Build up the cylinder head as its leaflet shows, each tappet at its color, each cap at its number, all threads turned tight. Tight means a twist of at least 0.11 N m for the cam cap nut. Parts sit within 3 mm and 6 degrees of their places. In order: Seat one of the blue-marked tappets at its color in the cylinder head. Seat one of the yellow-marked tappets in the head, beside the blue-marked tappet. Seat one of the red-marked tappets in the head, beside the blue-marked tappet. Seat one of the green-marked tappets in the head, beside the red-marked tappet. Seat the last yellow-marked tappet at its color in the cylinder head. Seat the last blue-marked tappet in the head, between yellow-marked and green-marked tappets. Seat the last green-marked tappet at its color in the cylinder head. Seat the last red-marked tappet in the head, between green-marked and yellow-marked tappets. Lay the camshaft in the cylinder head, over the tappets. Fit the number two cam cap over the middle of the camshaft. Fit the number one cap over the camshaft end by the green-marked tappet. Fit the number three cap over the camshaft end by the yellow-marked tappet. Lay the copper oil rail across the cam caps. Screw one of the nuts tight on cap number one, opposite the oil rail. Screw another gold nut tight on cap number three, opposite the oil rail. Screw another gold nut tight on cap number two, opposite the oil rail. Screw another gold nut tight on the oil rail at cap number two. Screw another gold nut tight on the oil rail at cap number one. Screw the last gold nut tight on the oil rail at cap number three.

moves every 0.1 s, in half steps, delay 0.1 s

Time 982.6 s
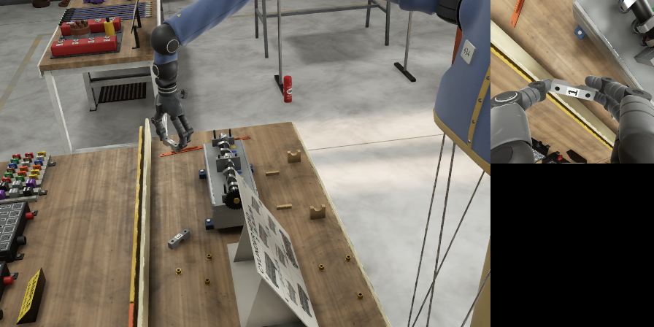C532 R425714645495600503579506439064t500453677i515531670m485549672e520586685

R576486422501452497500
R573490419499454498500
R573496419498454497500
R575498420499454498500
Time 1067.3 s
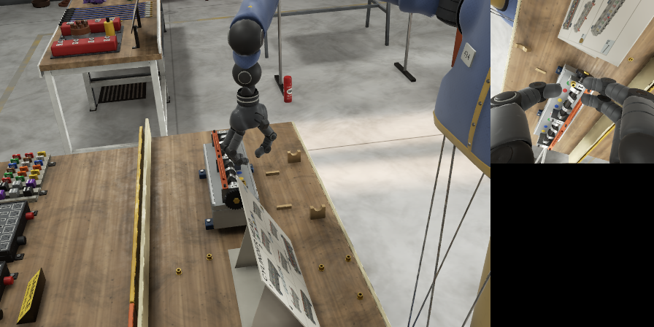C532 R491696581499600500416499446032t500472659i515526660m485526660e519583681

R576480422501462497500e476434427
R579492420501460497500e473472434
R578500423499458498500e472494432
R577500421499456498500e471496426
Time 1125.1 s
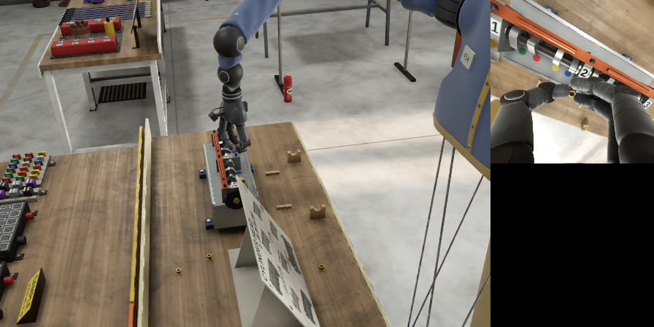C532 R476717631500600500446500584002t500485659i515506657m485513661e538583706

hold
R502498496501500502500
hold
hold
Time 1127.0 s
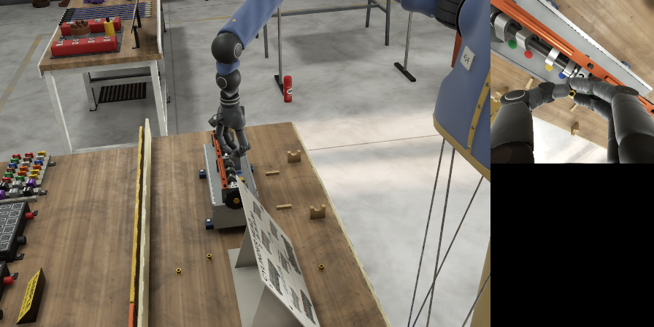C532 R475722632500600500442500582001t500485659i515506657m485513661e537585705

R501498504499598503500
R503498505498598501500
R503498505500598500500e504520507
R505498504500598500500
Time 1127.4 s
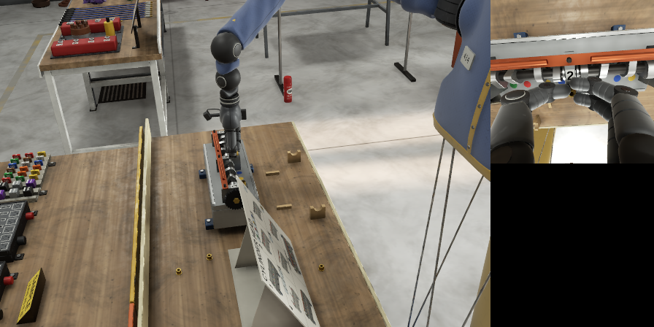C532 R475722634500600500508500600001t500485659i515505657m485513661e539588707

R506498501501598502500
R507498503501598502500e504516507
R508498502500598500500
R507498500498598501500
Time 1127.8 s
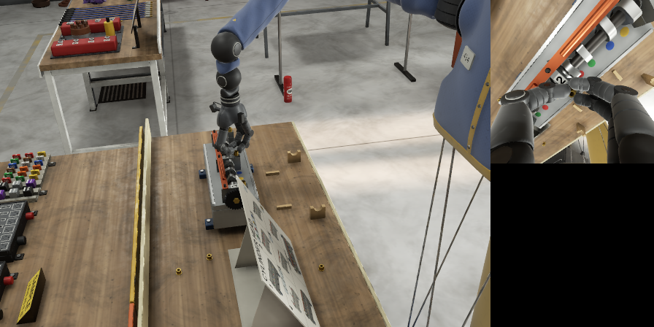C532 R475722635500600500573500568001t500485659i515505657m485513661e540592709

R509498499499596503500e510516508
R509498499501594502500e505510504
R508496497500594500500e502514503
R507496496500594500500e502514503
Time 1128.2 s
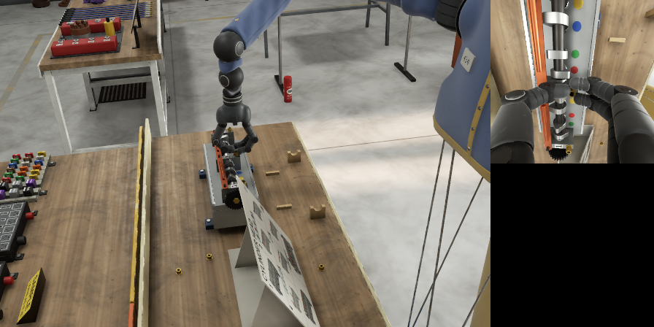C532 R477722636499600500600501503001t500485659i515505657m485513660e542594711

R508498495500594500500e502512503
R508498495500594500500e504514507
R507498493500594500500e500514500
R507498493501594502500e501514502
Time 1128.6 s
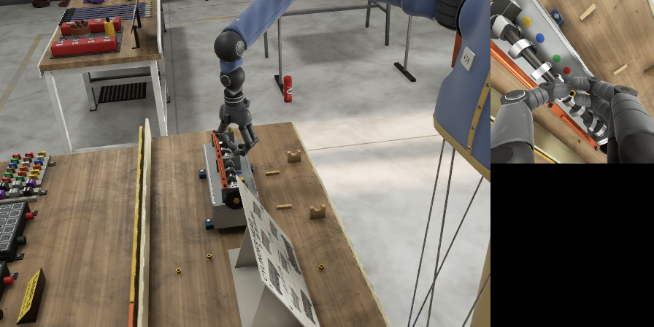C532 R478722635500600500578500438001t500485659i515505657m485513660e543597712

R506498494501594502500e501514502
R505498492498594501500e500512500
R505498492498594501500
R502498492500594500500
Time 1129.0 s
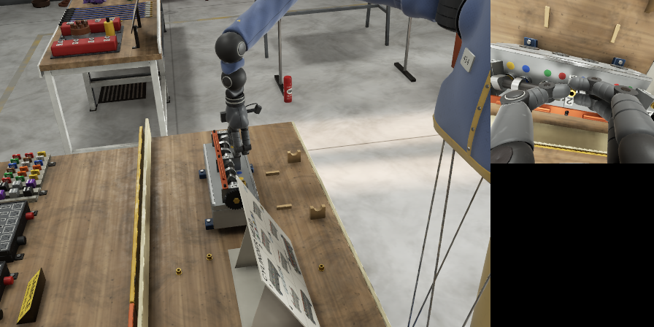C532 R479722634499600501519501402001t500485659i515505657m485513660e543599712

R502498492500594500500e496512498
R500498493498594501500
R500498493498594501500
R498498494500592500500e495512496
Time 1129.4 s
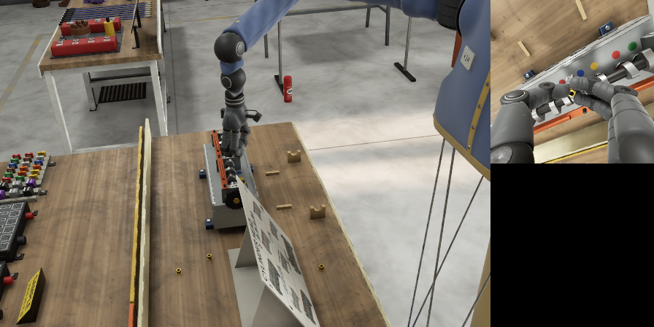C532 R478722632500600500450500413001t500485659i515505657m485513660e542601712

R498498494500594500500
R497498495501596502500e499512498
R498498497499596503500
R498498497498596501500e500510500
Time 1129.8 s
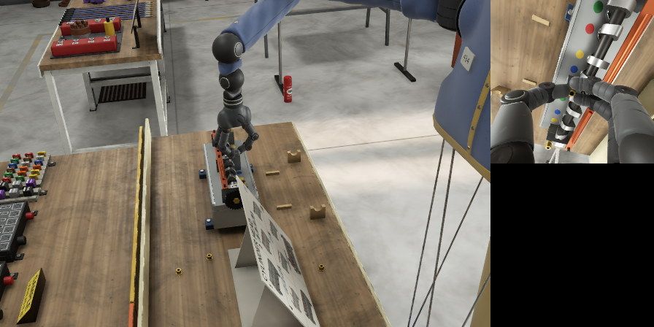C532 R477722632500600501406500467001t500485659i515505657m485513660e542604711

R496498498498598501500
R497498499500580500500
R501498497500542500500
R503498498
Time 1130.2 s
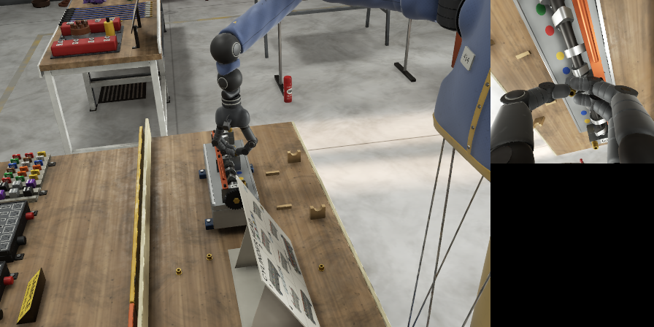C532 R476722632500600500406500534001t500485659i515505657m485513660e542606711

hold
hold
R505498497500478500500t500503499m500494498
R507498496500454500500t500501500m500499500e500494500
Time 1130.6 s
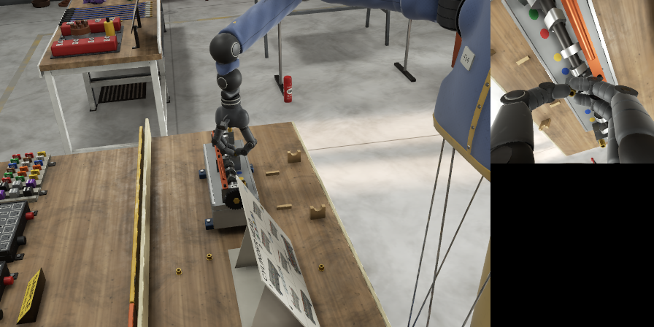C532 R476722632500600500408500539001t500485659i515505657m485513660e542606711

R509498496500430500500t500498500i500501500m500501500e500488500
R511498498500410500500t500497500i500503500m500503500e501490502
R509498499500404500500t500495500i500505500m500504500e501492502
R508496502500404500500t500498500i500504500
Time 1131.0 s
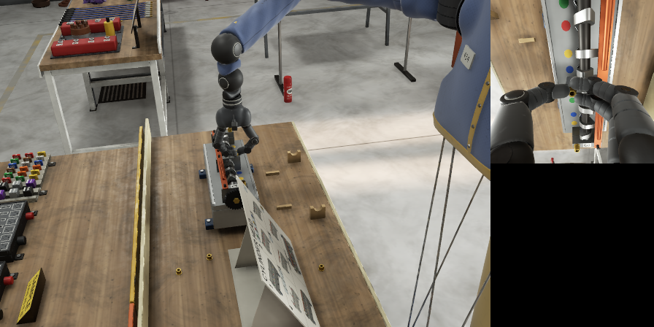C532 R477722631500600500400500491004t500484659i515506657m485515661e542604711

R508496502500404500500t500499500i500503501
R508498502502404499500i500505502m500499500
R507498503502404499500i500506502m500499499e497490499
R505498504500402500500t500501500
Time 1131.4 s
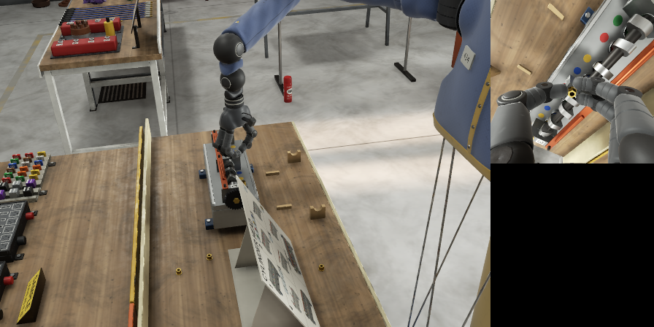C532 R478723632500600500431500427010t500481659i515511658m485518661e542603711

R505496504500404500500i500503501
R505496504500404500500e503492501
R502496503502404499500
R501496504502402499500
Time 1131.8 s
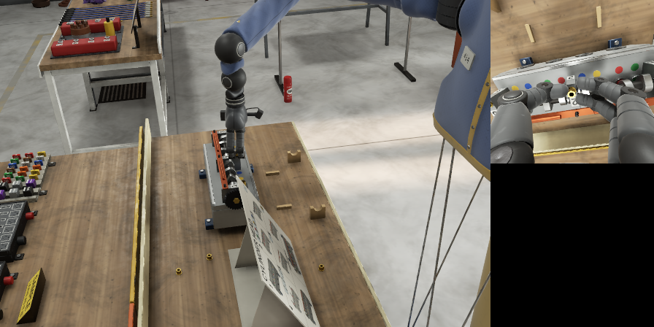C532 R479723633500600500497500400011t500482659i515515659m485517660e543600712

R501498504500404500500e503492501
R499496506500404500500
R501494504500406500500
R497494502500408500500e496488498
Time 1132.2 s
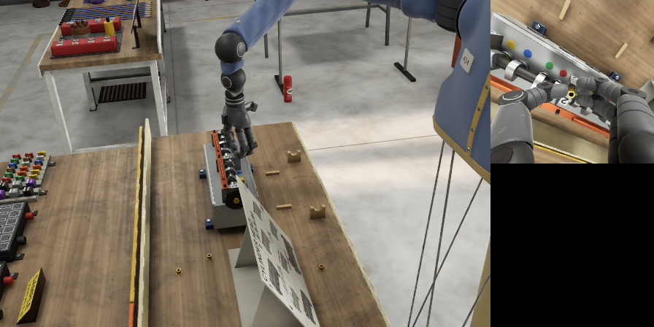C532 R479723635500600500564500424011t500482659i515516660m485517660e543598712

R497498502502406499500
R496498501502404499500
R497500499500404500500e498494497
R494496499500404500500
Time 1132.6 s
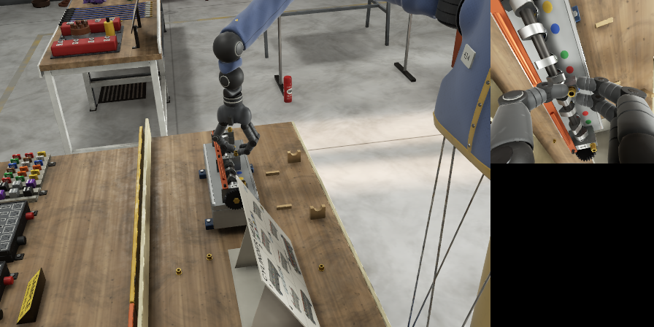C532 R477723636500600500599500484011t500482659i515516660m485517660e542595711

R496494498500404500500
R497494495500404500500e492486491
R497498495500402500500
R496496493501402502500
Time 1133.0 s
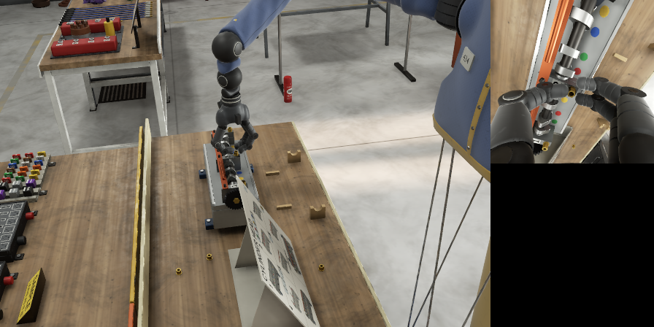C532 R476723636500600500585500553011t500482659i515516660m485517660e541592710

R498496494500404500500e490488488
R500496493502404499500
R499496491500404500500
R502498492500404500500e491490489
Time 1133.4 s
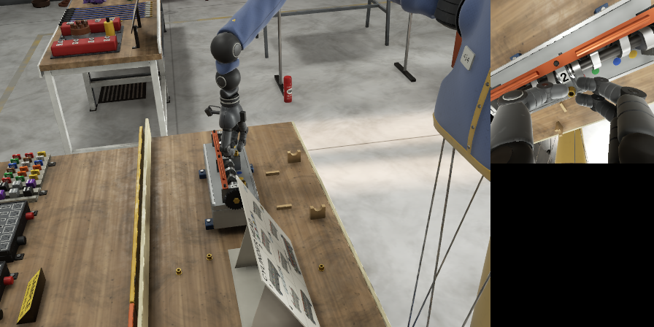C532 R475723634500600500527500596011t500482659i515516660m485517660e539589707

R502496492500404500500
R505496492500412500500
R504498495500444500500
R502496496
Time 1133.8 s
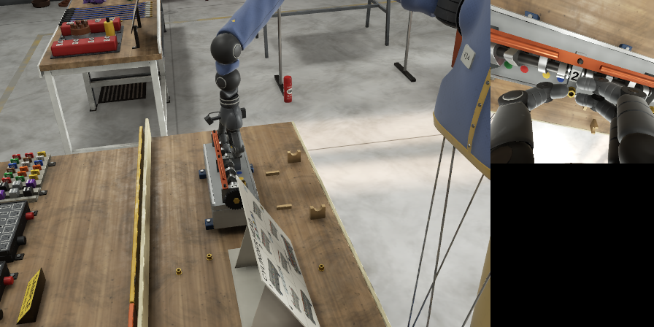C532 R475723633500600500459500591011t500482659i515516660m485517660e537586706

hold
hold
R502496499500504500500t500505499i500497500m500496500
R502496499500508500500i500496500m500495500
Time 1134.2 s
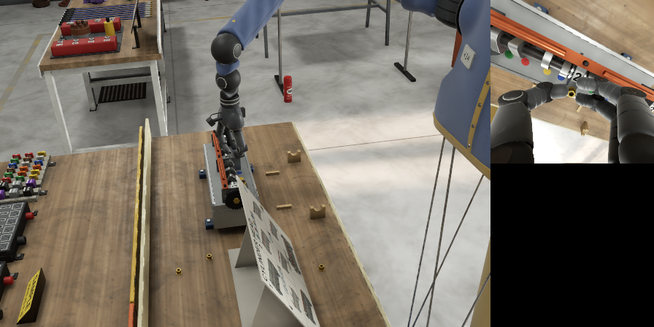C532 R475723633500600500451500587011t500482659i515516660m485517660e537586706

R502496499500514500500t500505500i500496500m500495500
R503496501501518502500t500499500i500496500m500495500e498502497
R501498502501530502500i500496501m500500499
R501498502500544500500i500496500m500500499
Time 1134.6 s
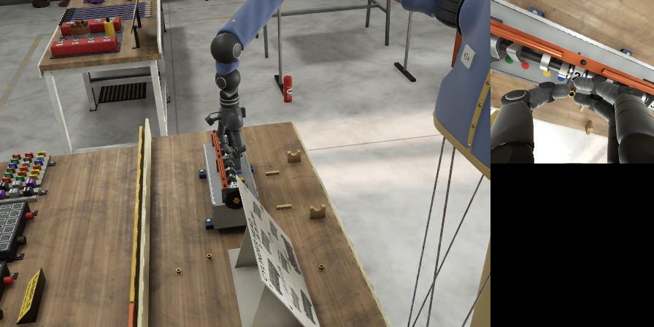C532 R475722633500600500459500591005t500485659i515511660m485513661e537586706

R502498503500568500500t500502499i500500499m500498499
R503496505500588500500t500505497i500499498m500495498e504516507
R506498506500596500500t500506498
R508496505499596503500t500506497m500495498
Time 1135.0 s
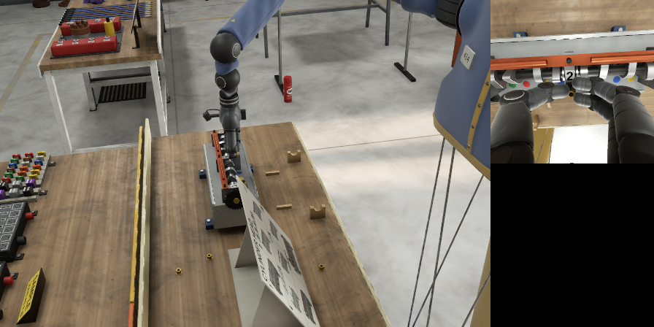C532 R474722634500600500507500600004t500484659i515509659m485513660e538588707

R508496505499596503500t500506497i500498500m500494498e508516509
R509498503500594500500t500507496i500498499m500493497e507512507
R508498502500594500500i500498499e506516506
R510498501500594500500t500508496i500498499m500492497
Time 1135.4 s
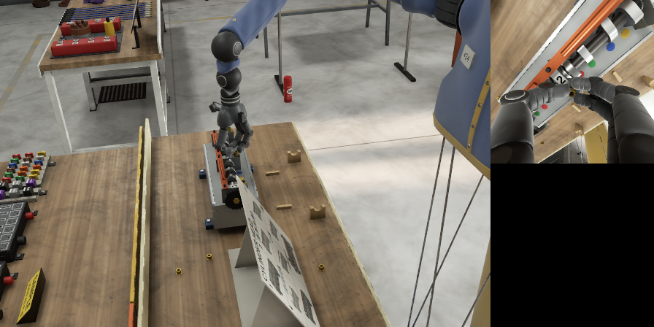C532 R475722635500600500571500571002t500485659i515507658m485513660e540591709

R510498501500594500500
R511498498501596502500e503514505
R511498498501596502500e502510503
R511500495500594500500e503514505
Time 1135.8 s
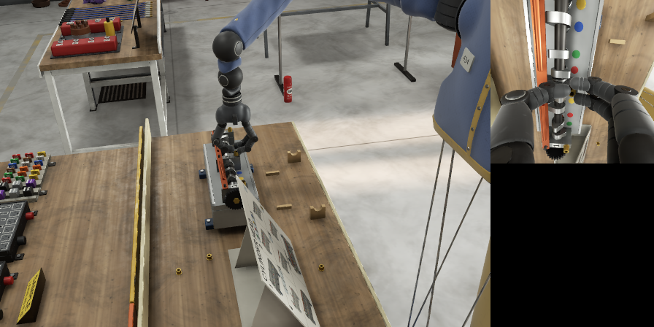C532 R477722636500600500600500507001t500486659i515505657m485513661e542594711

R510498493500594500500e502518503
R509498492500596500500e500518500
R507500493500594500500e501512502
R506498491498594501500e501512502
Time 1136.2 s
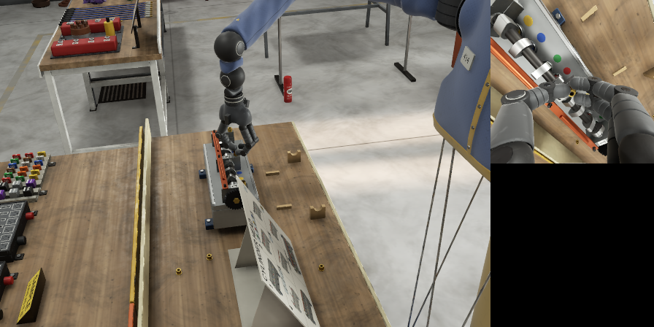C532 R478722635500600500580500439001t500486659i515505657m485513661e543597712

R505498490501596502500e498514501
R503500491500596500500e497512499
R502500489498594501500t500508495i500499500m500490495e500514500
R501500490500594500500
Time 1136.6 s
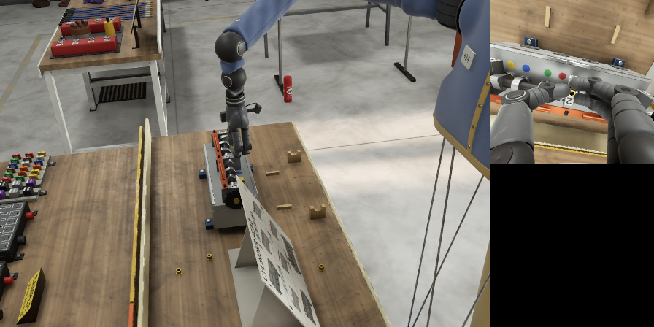C532 R479722634500600500520500402001t500486659i515505657m485513661e543599712

R499500491500596500500
R498500489500596500500
R497500492498594501500e497510499
R496500493499594503500e496508498
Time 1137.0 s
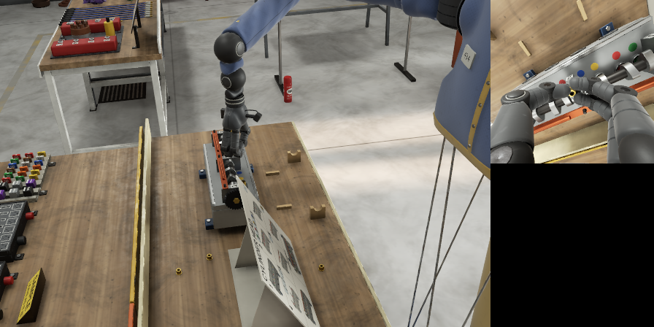C532 R479722633500600501451501413001t500486659i515505657m485513661e542602711

R494498494501596502500e495512496
R494498494500596500500e498514497
R493498497498594501500e500512500
R493500497498594501500
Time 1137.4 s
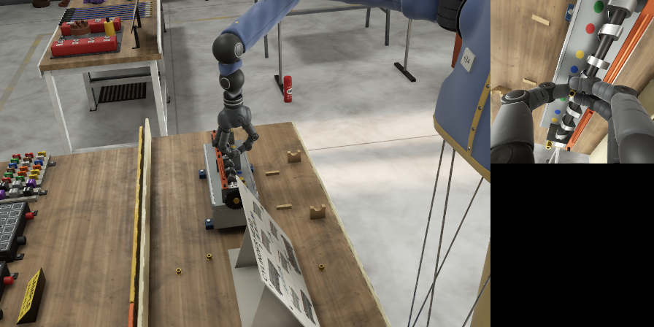C532 R477722632500600501406500467001t500486659i515504657m485513661e541604711

R494498499499596503500
R496498501499584503500e500510500
R498498501500548500500
hold
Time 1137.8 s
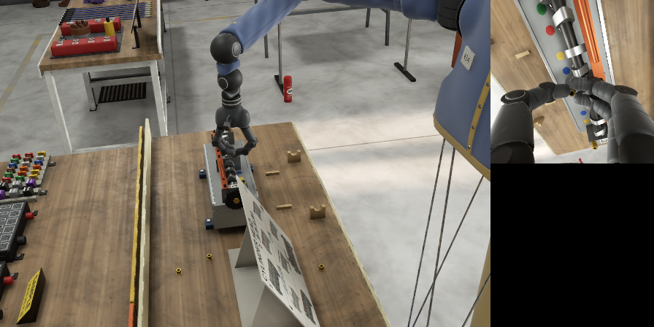C532 R476722632500600500406499534001t500485659i515504657m485513661e541606711

hold
R503498498501478502500t500508496m500491496
R505498497500452500500t500504498m500496498
R506498498500428500500t500499500m500501500
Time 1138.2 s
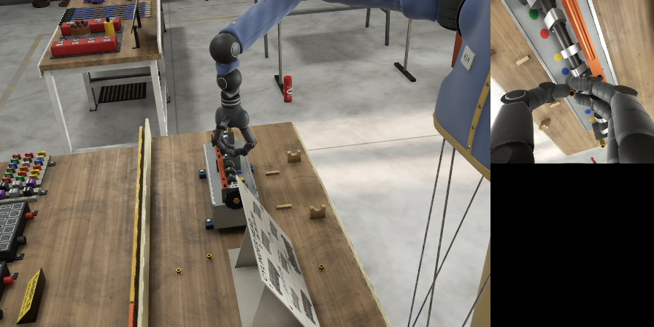C532 R476722632500600501406500535001t500486659i515504657m485513661e541605711

R508500497500412500500t500498500i500502500m500502500e501492502
R509498499500404500500t500497500i500504500m500504500e501488502
R509496499500402500500t500495500i500505500m500505500e498490501
R510496501502402499500t500497500i500505500m500502500
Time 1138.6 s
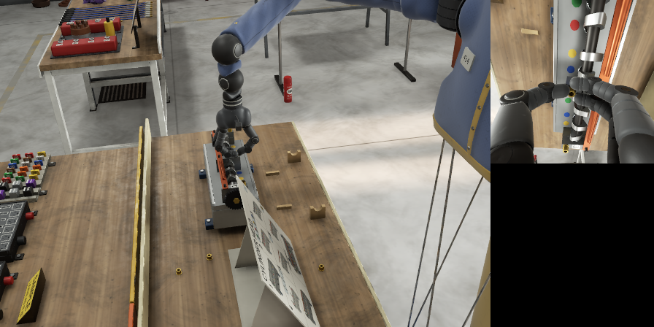C532 R477723632500600500403500475004t500484659i515506657m485515661e542604711

R509498503502404499500t500499500i500507502
R507496503500404500500t500501499i500506502e503492505
R507496503500404500500i500505502m500499499
R505496504502404499500
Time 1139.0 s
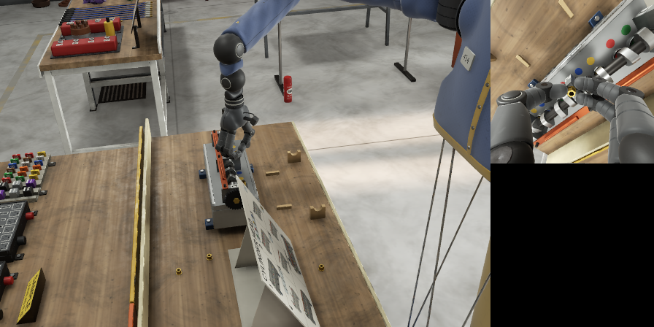C532 R478723632500600500445500417011t500481659i515513659m485517661e542602711

R503498505502404499500e500492500
R503496505500404500500
R503496505500404500500
R502496506502406499500e499488498
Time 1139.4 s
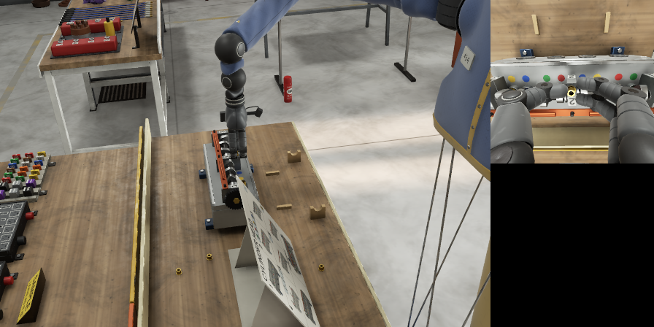C532 R479723634499600500514500401012t500482658i515516659m485517660e543600712

R499496506502408499500
R497496502502408499500
R499498503502408499500
R498498501500406500500e499490498
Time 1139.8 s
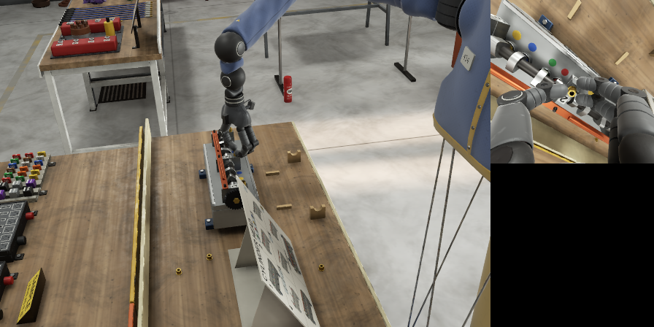C532 R478723635500600501575501433012t500482658i515516659m485517660e543597712

R497496502500404500500
R496494501502404499500
R496496498502404499500e494490494
R495498496500402500500
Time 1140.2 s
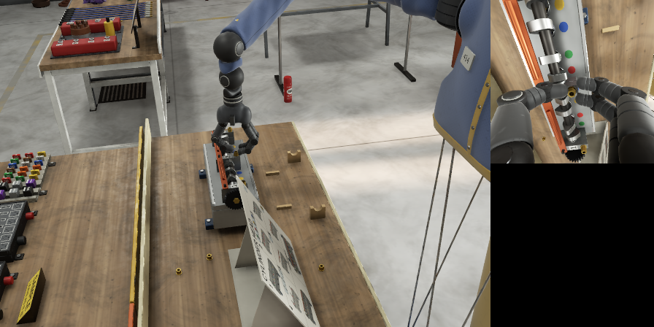C532 R477723636500600501600500498012t500482658i515516659m485517660e542595711

R495496496500402500500e492486491
R497496495502404499500
R497496495500404500500
R498498494500404500500
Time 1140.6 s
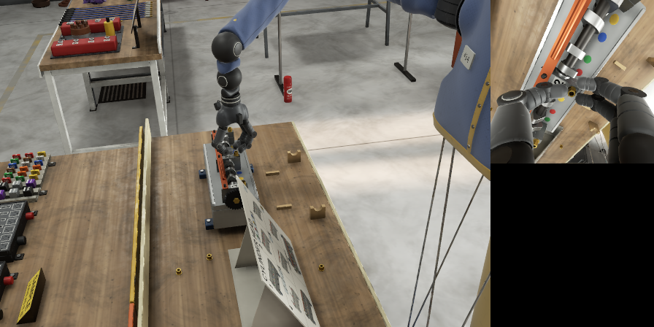C532 R475723635500600501575500566012t500482658i515516659m485517660e540591709

R498496494500404500500e490486488
R500496493502404499500
R501496490500404500500
R502496489500404500500e493486490
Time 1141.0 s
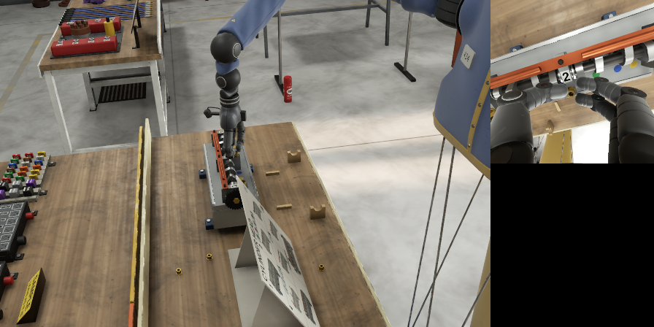C532 R475723634500600501513500599012t500482658i515516659m485517660e538588707

R503496493500410500500
R504496495502440499500
R503496498500476500500
R503498498500496500500
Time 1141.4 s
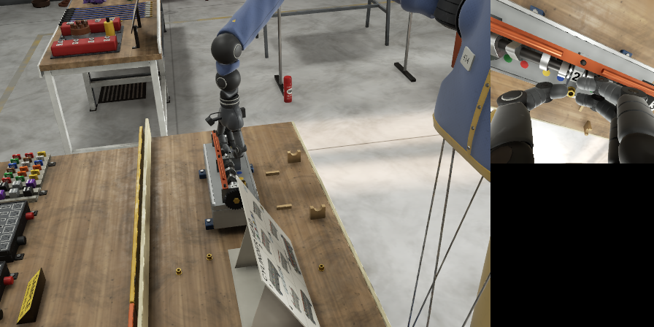C532 R475723633500600500454499589012t500482658i515516659m485517660e537585705

hold
Rt500504500i500497500m500497500
R502496496500502500500t500505500i500496500m500495500
R502496496500504500500t500505500i500496500m500495500
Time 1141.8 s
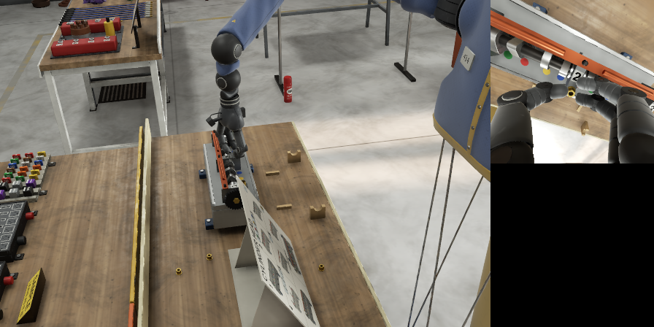C532 R475723633500600500452500588010t500482658i515515660m485516660e537586705

R502496499500506500500t500499500i500496500m500495500
R502498499500508500500i500496501m500500499
R502498499500514500500i500496500m500500499
R502498499501522502500t500502499i500500499m500498499
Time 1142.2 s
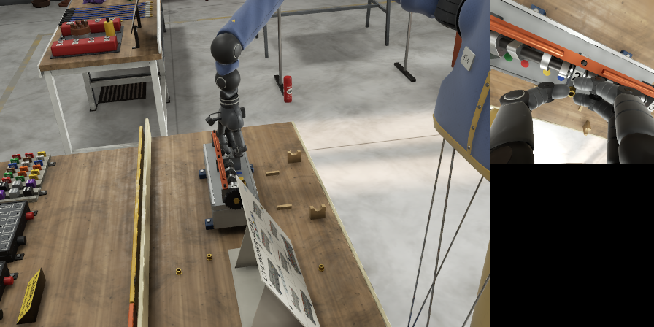C532 R475723633500600500456500590005t500484659i515510660m485513661e537586705

R503498501501550502500t500504499i500500499m500496499
R505496504500580500500e505514508
R503496505498594501500t500503499
R504498507499598503500t500503498i500499500m500494498
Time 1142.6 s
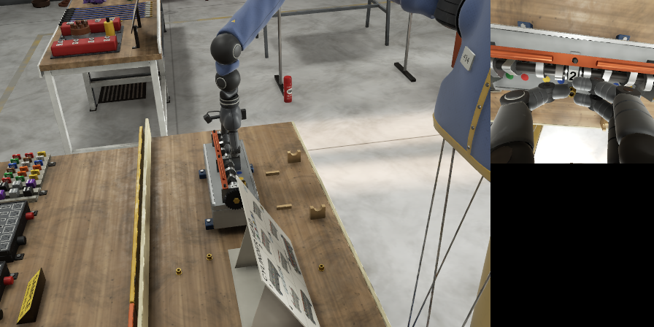C532 R475723633500600500491500600004t500485659i515509659m485513660e538588706

R506498506500598500500t500504498e505516508
R507498503500596500500t500505497i500498499
R508498502501598502500i500498499m500493497
R508498502501598502500t500506497i500498499
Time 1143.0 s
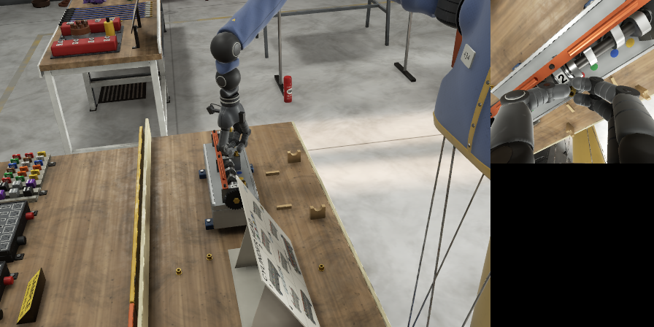C532 R475722635500600500560500580003t500485659i515508659m485513661e540591709

R510500501498596501500e509516506
R511500498498596501500t500507496i500498499m500491496e506512506
R511498498500596500500e505516504
R509498496500594500500e501514502
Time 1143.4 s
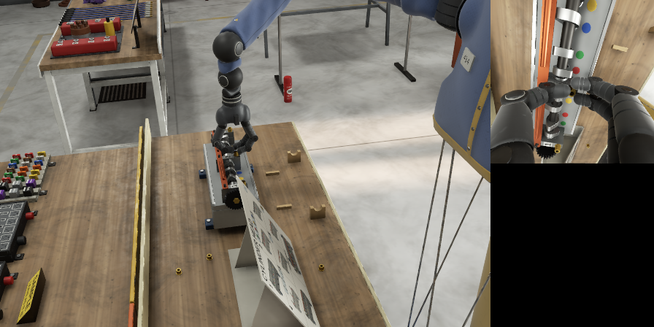C532 R476722636500600500598500520002t500485659i515506658m485513661e542594711

R511498495500592500500e504518502
R510500493500592500500e501512502
R509500492501594502500e501518502
R507498493500594500500e498514501
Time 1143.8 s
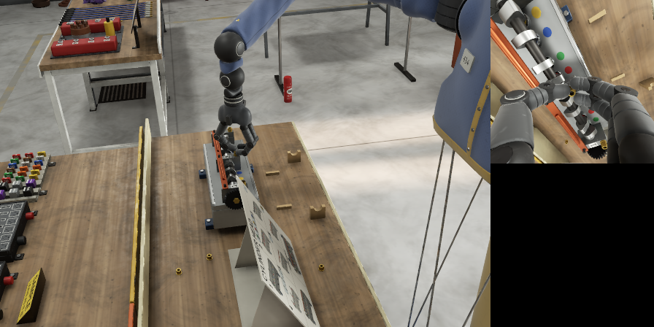C532 R478723635500600500588500452001t500485659i515505658m485513661e543596712

R506498491500594500500
R506500491500594500500
R505500490501592502500e498512501
R503498491500592500500e497508499
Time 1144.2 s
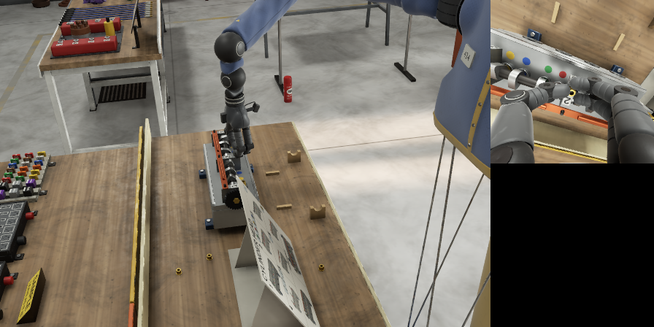C532 R479722634500600500535500406001t500485659i515505658m485513661e543599712

R502498489498594501500e500510500
R501498490498594501500
R499498491500592500500
R499498491500594500500
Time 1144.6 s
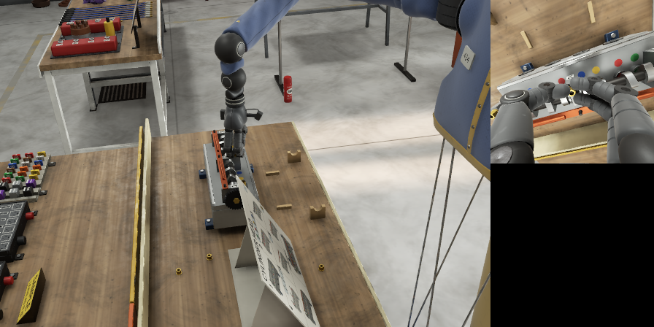C532 R479723633500600500466500406001t500485659i515505658m485513661e542601712

R497498492500596500500e495512496
R496498493499596503500e495508496
R496498493499596503500e500512500
R495498496498598501500t500508496i500499500m500490495e500512500
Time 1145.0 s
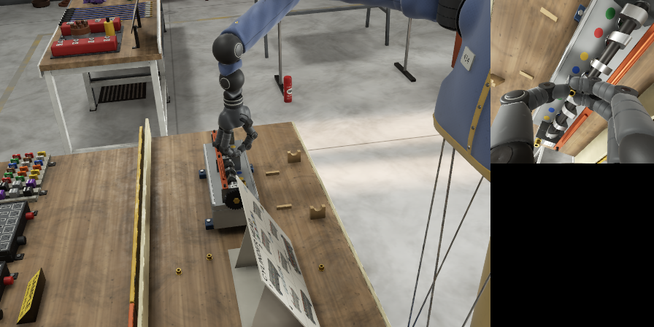C532 R478723632500600501413500451001t500485659i515505658m485513661e542603711

R495498496498598501500
R494498499500598500500
R496498498500580500500
R499498498501540502500e500500500
